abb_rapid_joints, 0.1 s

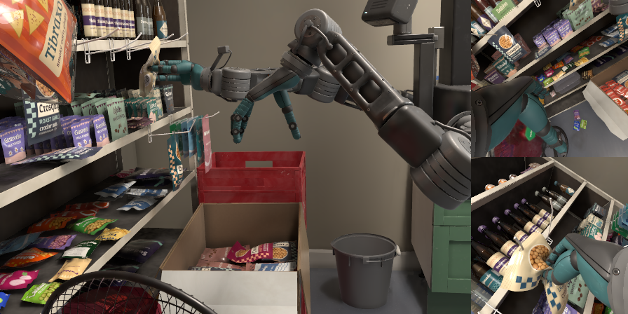R joints 112 -4 -105 51 -161 71 -1, 792 19 1113, 95 30 10, 28 -95 12, 3, tips 14 38 124, 20 56 125, 5 56 125, -13 52 122. L joints 90 64 -48 109 78 -102 37, 500 332 980, 0 0 -100, -100 0 0, 96, tips 15 12 123, 21 -106 124, 4 -106 125, -13 -107 122. Torso joints 133. Base. Camera 475 1376 1159, 8 -97 -21, -100 -8 -5
T_ROB_R: MoveAbsJ [112.5,-3.7,-105.5,50.5,-160.6,71.5,-1.0], vmax, fine, tool0;
T_ROB_R: g_MoveTo 2.9;
T_ROB_R: Set_thumb [14.1,38.1,123.9];
T_ROB_R: Set_index [20.4,56.0,124.8];
T_ROB_R: Set_middle [4.6,55.9,125.3];
T_ROB_R: Set_ring [-12.7,51.8,121.9];
T_ROB_L: MoveAbsJ [89.8,64.4,-47.9,108.5,77.8,-101.9,37.2], vmax, fine, tool0;
T_ROB_L: g_MoveTo 96.0;
T_ROB_L: Set_thumb [15.0,12.0,123.1];
T_ROB_L: Set_index [21.1,-105.6,124.2];
T_ROB_L: Set_middle [4.0,-106.2,125.3];
T_ROB_L: Set_ring [-12.6,-106.9,121.5];
Set_torso [132.5];
Set_base [0.0,0.0,0.0];

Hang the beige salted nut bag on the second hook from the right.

T_ROB_R: MoveAbsJ [111.9,-6.2,-103.2,43.6,-155.5,68.3,-7.3], vmax, fine, tool0;
T_ROB_R: g_MoveTo 0.6;
T_ROB_R: Set_thumb [16.6,55.2,117.5];
T_ROB_R: Set_index [20.1,46.4,121.0];
T_ROB_R: Set_middle [4.1,50.7,123.1];
T_ROB_R: Set_ring [-12.1,51.4,121.6];
T_ROB_L: MoveAbsJ [89.9,64.4,-47.9,108.5,77.9,-102.0,37.2], vmax, fine, tool0;
Set_base [0.0,0.1,0.0];
